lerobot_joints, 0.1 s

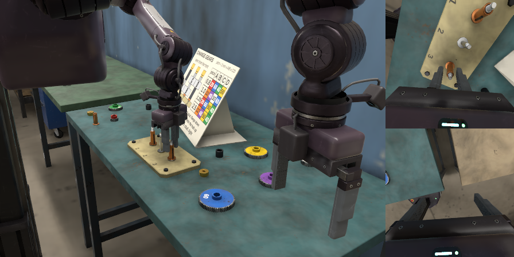R joints 10 112 -26 122 -66 11 117, 330 -438 1090, 0 0 -100, 0 -100 0, 110. L joints 82 40 -118 116 -61 -20 -77, 337 150 922, 0 0 -100, 86 52 0, 29. Torso joints 880. Base. Camera 32 -747 1362, 36 85 -38, 92 -39 0
{"right_j1.pos": 9.6, "right_j2.pos": 111.8, "right_j3.pos": -25.8, "right_j4.pos": 121.6, "right_j5.pos": -65.8, "right_j6.pos": 10.5, "right_j7.pos": 117.1, "right_grip.pos": 100, "left_j1.pos": 81.9, "left_j2.pos": 40.1, "left_j3.pos": -118.4, "left_j4.pos": 115.8, "left_j5.pos": -61.5, "left_j6.pos": -20.0, "left_j7.pos": -76.7, "left_grip.pos": 26, "t1.pos": 879.6, "forward.pos": 0.0, "left.pos": 0.0, "turn_left.pos": 0.0}

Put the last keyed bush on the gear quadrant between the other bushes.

{"right_j1.pos": 9.6, "right_j2.pos": 111.8, "right_j3.pos": -25.8, "right_j4.pos": 121.5, "right_j5.pos": -65.7, "right_j6.pos": 10.5, "right_j7.pos": 117.1, "right_grip.pos": 100, "left_j1.pos": 82.5, "left_j2.pos": 40.4, "left_j3.pos": -118.1, "left_j4.pos": 116.5, "left_j5.pos": -62.2, "left_j6.pos": -19.6, "left_j7.pos": -76.2, "left_grip.pos": 26, "t1.pos": 879.7, "forward.pos": 0.2, "left.pos": -0.1, "turn_left.pos": 0.0}
